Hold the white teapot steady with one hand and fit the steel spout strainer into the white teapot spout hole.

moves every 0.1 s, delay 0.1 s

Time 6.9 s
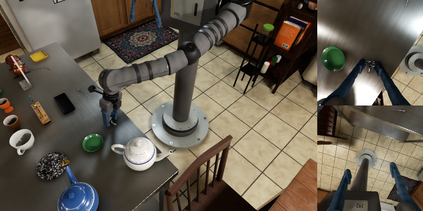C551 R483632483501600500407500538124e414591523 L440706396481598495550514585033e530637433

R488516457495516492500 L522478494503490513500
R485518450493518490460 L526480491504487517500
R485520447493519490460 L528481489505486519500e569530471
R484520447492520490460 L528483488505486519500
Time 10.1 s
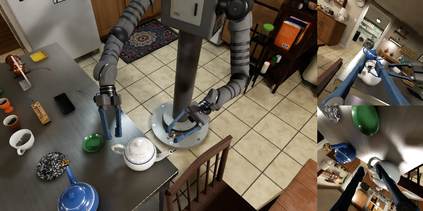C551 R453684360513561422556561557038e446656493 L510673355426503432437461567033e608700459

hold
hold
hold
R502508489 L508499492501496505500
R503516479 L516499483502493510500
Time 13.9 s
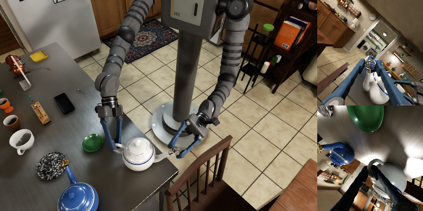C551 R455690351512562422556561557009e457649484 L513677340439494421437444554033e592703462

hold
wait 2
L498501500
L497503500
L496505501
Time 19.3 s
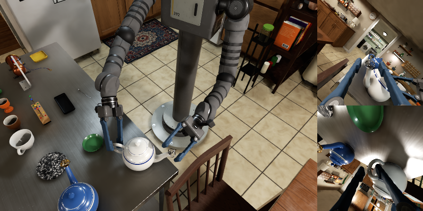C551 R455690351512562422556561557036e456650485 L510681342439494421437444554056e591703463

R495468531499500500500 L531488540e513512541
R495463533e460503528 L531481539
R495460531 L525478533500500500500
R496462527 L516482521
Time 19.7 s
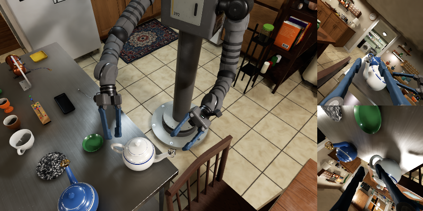C551 R453680360511561421556562556036e444654494 L519678353439494421437444553056e595707476

R497466521
R498476513
hold
hold
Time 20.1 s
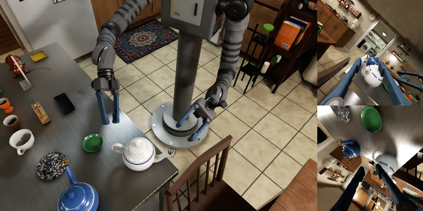C551 R452669368511561421556562556036e435652499 L523674359439494421437444553056e596708480

hold
R500500500
hold
hold
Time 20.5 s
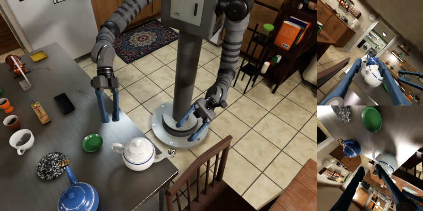C551 R452668368512561422556561556036e435651499 L523674359439494421437444553056e596708480

hold
hold
hold
hold
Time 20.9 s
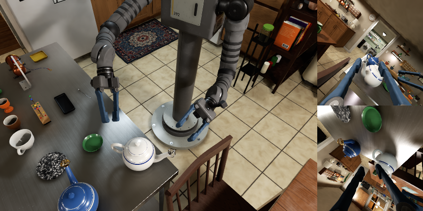C551 R452668368512561422556561556036e435651499 L523674359439494421437444553056e596708480

done
